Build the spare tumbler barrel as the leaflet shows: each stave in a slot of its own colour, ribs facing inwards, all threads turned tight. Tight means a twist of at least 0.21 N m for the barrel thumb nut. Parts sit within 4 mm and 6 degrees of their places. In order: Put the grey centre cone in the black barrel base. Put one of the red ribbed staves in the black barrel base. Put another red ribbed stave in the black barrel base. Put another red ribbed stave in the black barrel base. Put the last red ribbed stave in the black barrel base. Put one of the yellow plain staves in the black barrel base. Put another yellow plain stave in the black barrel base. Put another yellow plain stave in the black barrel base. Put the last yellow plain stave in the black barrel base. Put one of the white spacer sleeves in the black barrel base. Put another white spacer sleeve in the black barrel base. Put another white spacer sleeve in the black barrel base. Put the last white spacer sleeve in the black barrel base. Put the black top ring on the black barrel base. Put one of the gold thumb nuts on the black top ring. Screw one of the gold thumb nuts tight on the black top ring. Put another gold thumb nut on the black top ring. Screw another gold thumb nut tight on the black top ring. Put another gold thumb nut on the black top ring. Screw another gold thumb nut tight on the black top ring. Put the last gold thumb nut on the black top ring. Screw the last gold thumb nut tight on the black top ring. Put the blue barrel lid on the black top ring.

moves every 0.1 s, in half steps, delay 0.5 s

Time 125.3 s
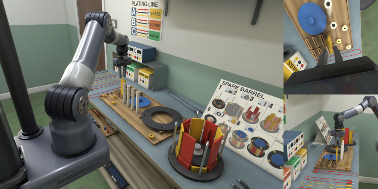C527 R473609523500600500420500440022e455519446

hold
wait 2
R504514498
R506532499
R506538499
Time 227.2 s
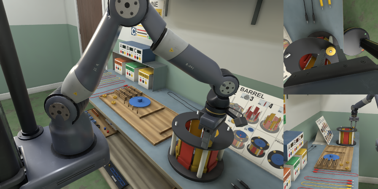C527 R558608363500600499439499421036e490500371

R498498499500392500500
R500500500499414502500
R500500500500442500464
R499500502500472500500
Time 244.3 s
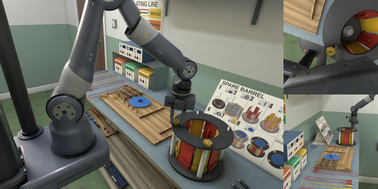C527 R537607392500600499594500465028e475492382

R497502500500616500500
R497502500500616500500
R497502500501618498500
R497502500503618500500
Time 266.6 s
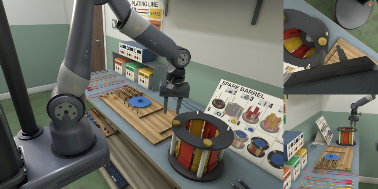C527 R530598402500600499400500504039e467489383

R426536604502444501500
R425536606502444501500
R423536605502444501500
R424536603502444501500
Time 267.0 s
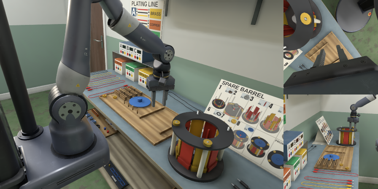C527 R519600418500600499404500473039e461488387

R427536603502444501500
R426536604502444501500
R425536606502444501500
R426536604502444501500
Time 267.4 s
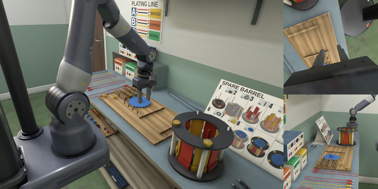C527 R503608440500600499423500437042e461489397

R426536604502444501500
R425536606503442502500
R426534604503444502500
R426536604502444501500
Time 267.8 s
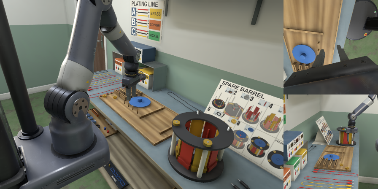C527 R487616463500600499455499410042e460494411

R426536604503444500500
R427536603503444500500
R428534601502444501500
R430534598502446501503
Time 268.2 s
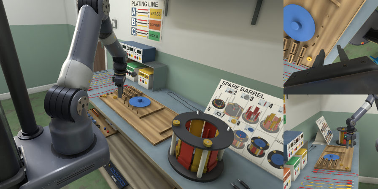C527 R471623486500600499497499400042e455502428

R437536588502452501500
R449536572502462501500
R467532546502474501500
R483526524503486500500
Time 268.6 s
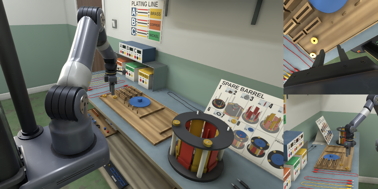C527 R455631508500600500538500407042e448515444

R493516510503494500500
hold
hold
hold
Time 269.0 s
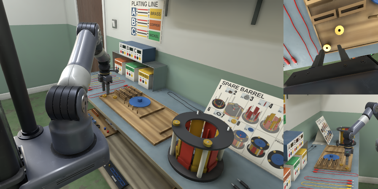C527 R442639526500600500566500425045e441531456

R501498498
hold
R502496497
hold
hold
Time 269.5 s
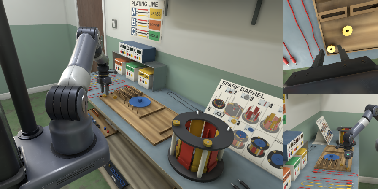C527 R441642528500600500569500428045e440536458

hold
R500500497
R498502496500504500500
R496504495499506502500
R496506495499506502500
R496506495500506500500
R496506495500506500500
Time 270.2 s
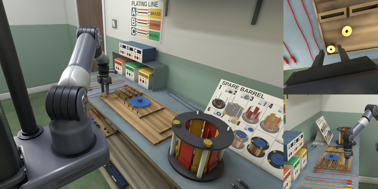C527 R441642528500600501569500428045e440535458

R498504496500502500500
R500504497500494500500
R500504497501492498500
R500504497
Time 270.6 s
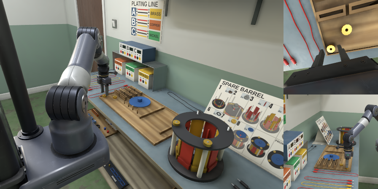C527 R441643528499600500566500425045e440536458

R500504497500502500500
R501504498499506502500
R501504498
R501504498500504500500
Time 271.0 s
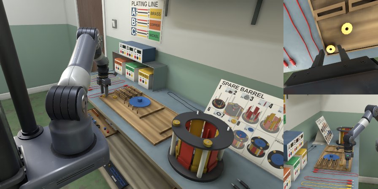C527 R440645528499600500566500425045e440537459

R500502497500504500500
R500500497
hold
hold
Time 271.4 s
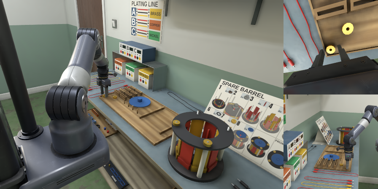C527 R440646528500600500566500425045e440537459

hold
R501498498501500498500
R501498498501500498460
R498498499500500500460
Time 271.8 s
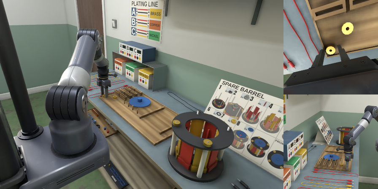C527 R440647527499600499564500423045e440538459

R498498499500500500460
R500498497500500500465
hold
hold
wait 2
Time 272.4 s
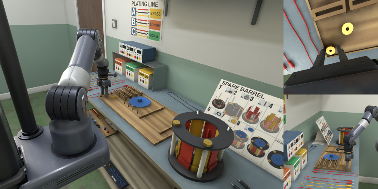C527 R440647528500600500564500423035e440538459

R501480498
R505460493500498500500
R525450476500490500500
R547450455500480500500
R569452434500470500500
R584458417500462500500
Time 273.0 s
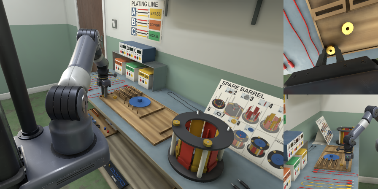C527 R440647527500600500564500423027e439538459

R591462410500460500500
R594464410501460498500
R595464408500458497500
R594464410498458499500
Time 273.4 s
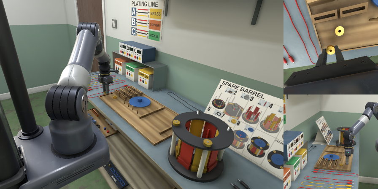C527 R445638523500600500570500428027e442529454

R594466410498460499500
R594466410498460499500
R594464410498458499500
R594464410500458500500
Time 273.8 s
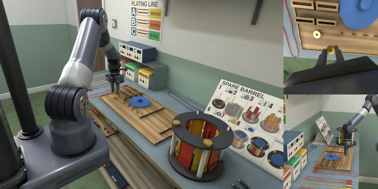C527 R464629504500600501587501451027e452514442

R595464408501460498500
R597464409500460497500
R596466411498458499500
R595466408498458499500
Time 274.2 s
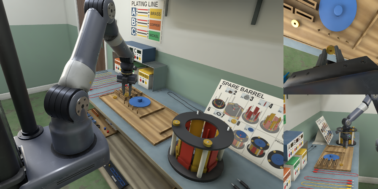C527 R484622485500600500598500480027e461504429

R595466408498458499500
R594464410498458499500
R594466413500460497500
R596464411500460497500
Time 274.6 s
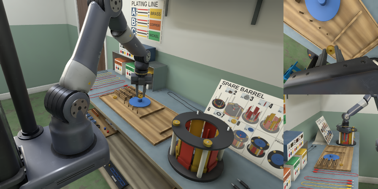C527 R504615466500600501599500511027e468498415

R595464408498458499500
R594468410498458499500
R598476408498458499500
R596484406498458499500
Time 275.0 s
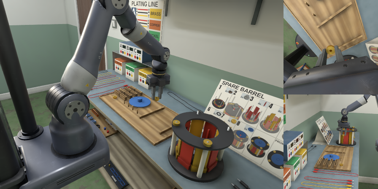C527 R524608446499600500591501542027e474496404

R596492406498458499500
R595498408498458499500
R594502410500458500500
R592502413501458498500
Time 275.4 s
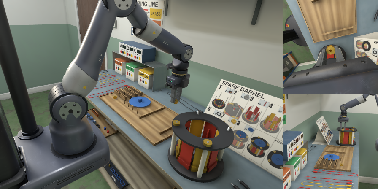C527 R545600427499600500574500567027e480497396

R581502420500462497500
R568500433500470497500
R549500452498478499500
R532500469498484499500
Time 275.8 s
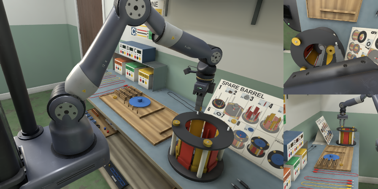C527 R566598407499600500549501587027e492503389

R516498484
hold
hold
hold
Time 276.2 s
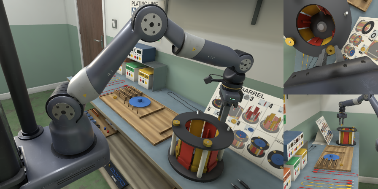C527 R583599390499600500524500597027e504512382

hold
R497498500
R494498501
hold
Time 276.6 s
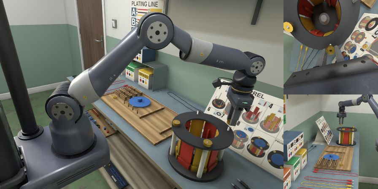C527 R588599385500600499517501599027e507516380

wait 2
R498500499
R498504499
R498506499
R496506499
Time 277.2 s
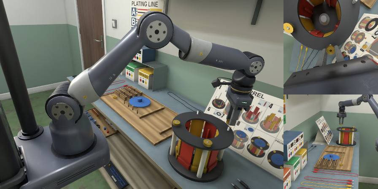C527 R587599386500600499517501599027e507515380

R496504499
R497504498
R498506499
R498508499
R498506499
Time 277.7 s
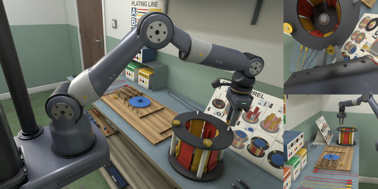C527 R588600386500600499517501599027e507516380

R498506499
R497508500
R497508500
R497506500
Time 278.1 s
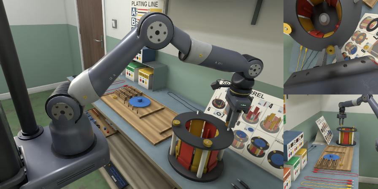C527 R587602385500600499517501599027e508516380

R497506500
R497506500
hold
R497498500
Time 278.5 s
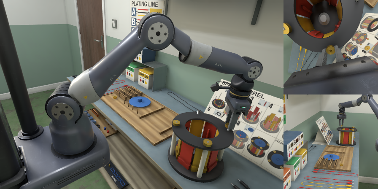C527 R587604385500600499517501599027e508516380

hold
hold
hold
hold
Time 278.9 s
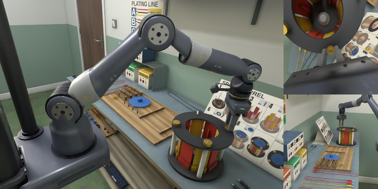C527 R588605385500600499517501599027e508517380

hold
R497498500502548501500
R497500500502596501500
R497500500500612500500
R497500500501614498500
R497500500501616498500
R497500500502618501500
R497500500502616501500
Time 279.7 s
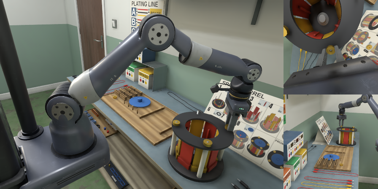C527 R588605385500600499530501595027e509517380

R496500499502616501500
R496500499500616500500
R496500499500616500500
R496500499502616501500
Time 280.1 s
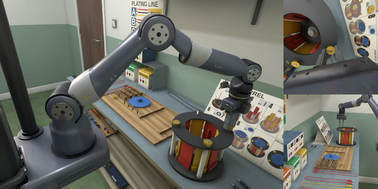C527 R588605385500600499592500539027e508517380

R496500499502616501500
R496500499500616500500
R496500499500616500500
R496500499503614500500
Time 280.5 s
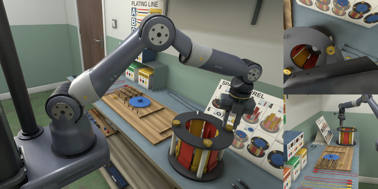C527 R588605385500600499589500455027e509517380

R496500499502616501500
R496500499502616501500
R494500501502616501500
R494500501500616500500
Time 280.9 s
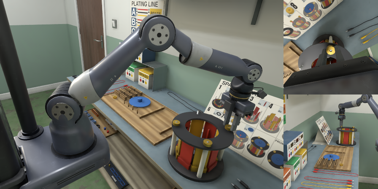C527 R588605385500600499523499403027e509517380

R494500501500616500500
R494500501502616501500
R494500501503614500500
R494500501503614500500
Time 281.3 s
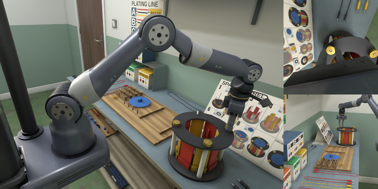C527 R588605385500600500441500419027e509517380

R496500502502616501500
R496500502500616500500
R496500502500612500500
R497500500502588501500
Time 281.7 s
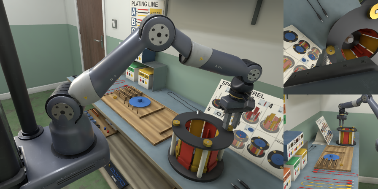C527 R588605385500600499400500493027e509517380

R497500500502558501510
R497500500500528500509
R497498500500510500500
hold
